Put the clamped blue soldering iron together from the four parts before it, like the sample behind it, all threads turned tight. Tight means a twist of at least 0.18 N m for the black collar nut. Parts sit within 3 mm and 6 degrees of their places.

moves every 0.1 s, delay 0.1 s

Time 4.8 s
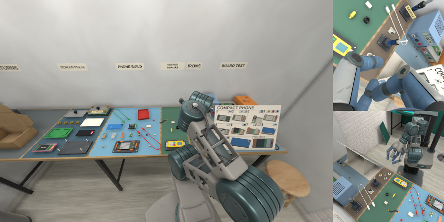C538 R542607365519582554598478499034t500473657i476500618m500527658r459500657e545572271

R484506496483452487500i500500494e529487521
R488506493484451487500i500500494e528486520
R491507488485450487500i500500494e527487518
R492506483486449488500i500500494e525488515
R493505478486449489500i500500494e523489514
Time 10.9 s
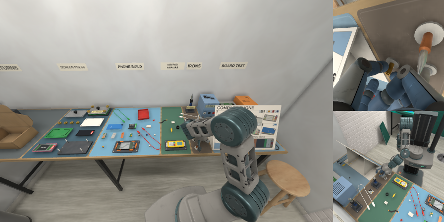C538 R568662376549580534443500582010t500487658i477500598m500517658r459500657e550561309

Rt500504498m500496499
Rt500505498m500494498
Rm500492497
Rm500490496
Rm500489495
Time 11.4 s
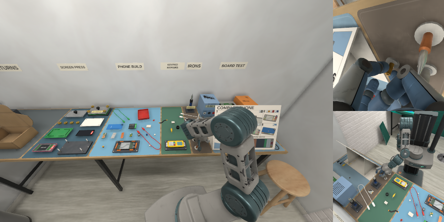C538 R568662376549580534443500582006t500488658i477500598m500513658r459500657e550561309

R500498500m500489494
R500490500
R500479500
R500464500500497500500
R500451501500494500500
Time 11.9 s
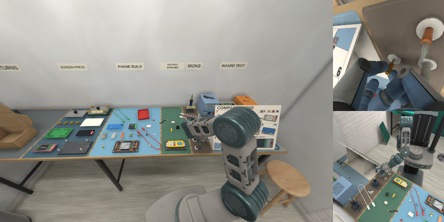C538 R567658376549580534443500582005t500487658i477500598m500511658r459500657e552559306

R500443502500491500500
R500440503500489500500
R500439504500488500500
R499439506500488499500
R498440510500487499500
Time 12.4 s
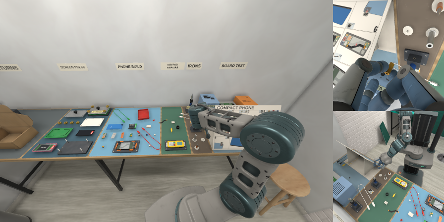C538 R567628377542580542430500571005t500487658i477500598m500511657r459500657e563552291

R496441514500486500500
R494443520500486500500
R492450527500486499500
R488477536500487499500
R487506542501487499500
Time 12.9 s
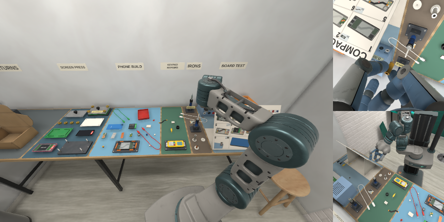C538 R564598386530581551414500551005t500487658i477500598m500511657r459500657e565552291

R490529535501488499500
R494542522501488500500
R496544511501490501500
R498539505501492501500
R499531502500495501500
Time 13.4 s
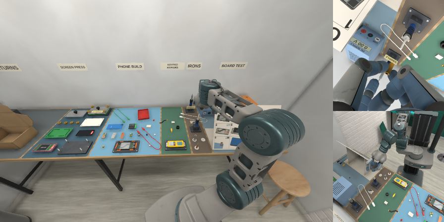C538 R560611401519580557405501531005t500487658i477500598m500511657r459500657e563552296

R499522500
R500512500
hold
hold
hold
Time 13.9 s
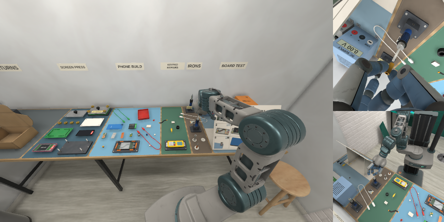C538 R559621401516580557404500527005t500487658i477500598m500511657r459500657e564553296

R500500500500500499500
R500501501500500498500
R500502501500500498500
R499504500
R500505500
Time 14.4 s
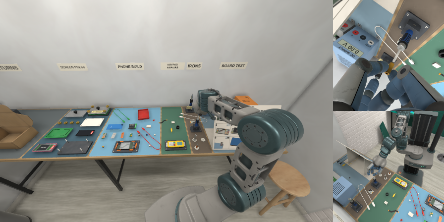C538 R559621401518580557404502527005t500487658i477500598m500511657r459500657e564553297

R500505500
R500505500
R500505500
R500506500
R500506500
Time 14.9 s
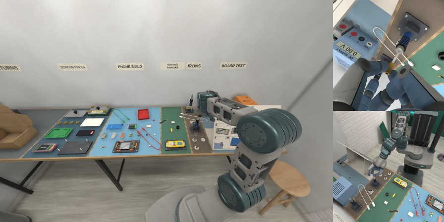C538 R559624401518580557404502527005t500487658i477500598m500511657r459500657e563553298

R500505500
R500505500
R500505500
R500505500
R500506500
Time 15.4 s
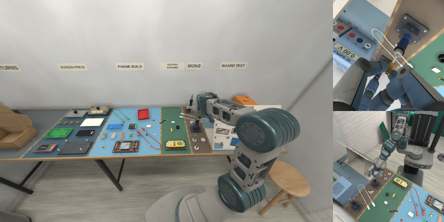C538 R559627401518580557404502527005t500487658i477500598m500511657r459500657e563553298

R500506500
R500506500
R500505499
R500505500
R500505500
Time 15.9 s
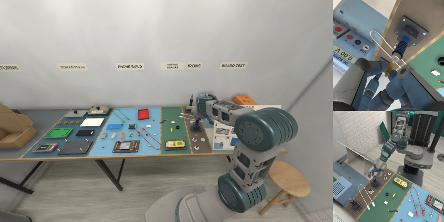C538 R559630401518580557404502527005t500487658i477500598m500511657r459500657e563553299

R500505500
R500505500
R500506500
R500506500
R500504499
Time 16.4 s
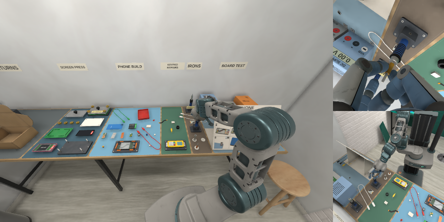C538 R559634401518580557404502527005t500487658i477500598m500511657r459500657e563554300

Re499506499
R500501500
hold
hold
Rt500490498m500507500
hold
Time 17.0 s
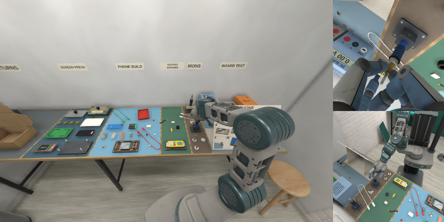C538 R559634401518580557404502527005t500487658i477500598m500511657r459500657e562554300

Rt500490498m500507500
Rt500488500m500507500
Rt500494501m500508499
Rt500498501m500508500
hold
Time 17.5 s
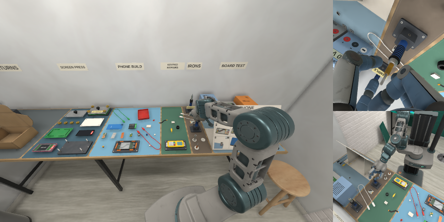C538 R559634401518580557404502527031t500472657i477500598m500522657r459500657e562554300

hold
hold
R500491499500499500500
R499482495499498500500
R497481479498496500500
R495487462498494500500
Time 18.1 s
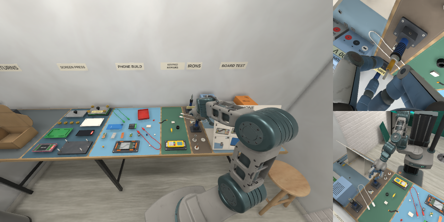C538 R559631400517580557403502526034t500473657i477500598m500526657r459500657e563553298

R495498450497492501500
R494508445496491501500
R493517445496490501500
R493523447496490501500
R495528454495490501500e507501468
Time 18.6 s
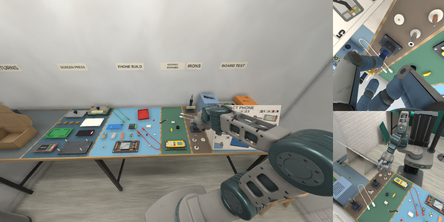C538 R556631375508583556401502511034t500473657i477500598m500526657r459500657e572552276

R496531462495490501500e498499476
R496531471496491502500e493498487
R497529481497492502500e491498496
R499525490497495501500e490499503
R500518494e492500506
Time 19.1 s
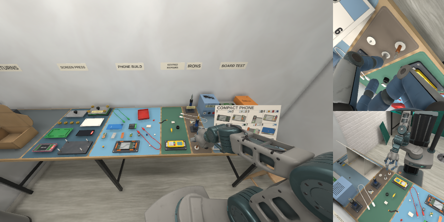C538 R553647357498586551400500495034t500473657i477500598m500526657r459500657e571552265

R500510498500499500500e496500504
hold
hold
hold
R499507502
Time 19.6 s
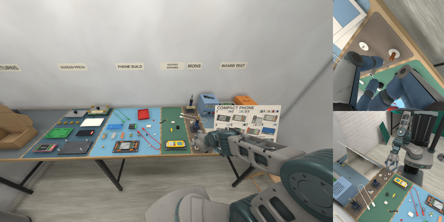C538 R553652356496587550400500492034t500473657i477500598m500526657r459500657e569552267

R499514505
R499519506499500500500
R500519505
R500516504e493504514
R500512503e494504509
